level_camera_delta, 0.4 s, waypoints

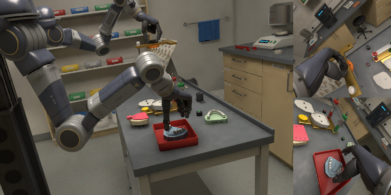R 55 331 730, 1 100 -1, 65 0 76, 92, tips 15 -7 124, 24 100 125, 7 100 125, -10 41 61, -22 40 54. L 16 100 1175, 0 100 0, -98 0 -19, 24, tips 15 -26 125, 24 -64 126, 6 -64 125, -10 -43 56, -22 -42 51. Base. Camera 393, -4 31 95, 99 13 0

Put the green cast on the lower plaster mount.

R565499537501549501501t500499500i500500500m500501500r500499505l500498505 L500499500500500500485t501481495i498509497m499509496r500500500l501501501 B500500500
